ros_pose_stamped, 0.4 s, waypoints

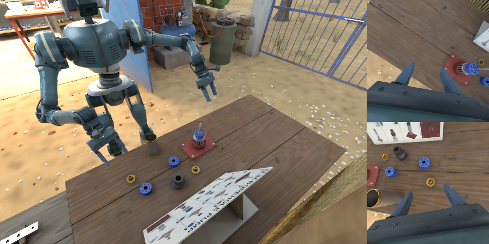R 606 -121 130, 53 23 -82, 33 -94 -4, 78. L 533 441 196, 47 20 -86, 40 -91 1, 64. Base. Camera 1112 -87 725, -63 37 -69, 52 86 -1
right_pose: {position: {x: 0.6062, y: -0.1207, z: 0.1303}, orientation: {x: -0.940, y: -0.155, z: -0.295, w: 0.072}}
right_gripper: {position: 0.0776}
left_pose: {position: {x: 0.5330, y: 0.4405, z: 0.1957}, orientation: {x: -0.944, y: -0.201, z: -0.258, w: 0.050}}
left_gripper: {position: 0.0640}
base: {forward: 0.0000, left: 0.0000, turn_left: 0.000}

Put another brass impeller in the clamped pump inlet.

right_pose: {position: {x: 0.6420, y: -0.1083, z: 0.0778}, orientation: {x: -0.965, y: -0.097, z: -0.241, w: 0.026}}
right_gripper: {position: 0.0736}
